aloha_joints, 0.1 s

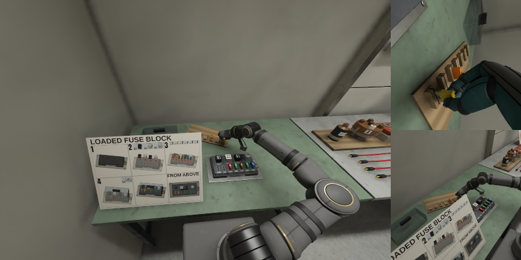R joints 79 74 94 105 -67 43 -55, 557 -67 54, 49 -20 -85, 38 92 0, 4, tips 13 29 105, 18 46 106, 4 47 105. Torso joints 475. Base. Camera 24 151 596, 75 -7 -66, -9 -100 0
[1.379, 1.294, 1.643, 1.825, -1.168, 0.747, -0.965, 0.06, 0.013, 0.029, 0.105, 0.018, 0.046, 0.106, 0.004, 0.047, 0.105, 0.475, 0.000, 0.000, 0.000]

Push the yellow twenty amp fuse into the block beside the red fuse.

[1.489, 1.311, 1.766, 1.932, -1.093, 0.835, -1.019, 0.00, 0.014, 0.040, 0.101, 0.017, 0.038, 0.103, 0.004, 0.043, 0.103, 0.476, 0.000, 0.000, 0.000]
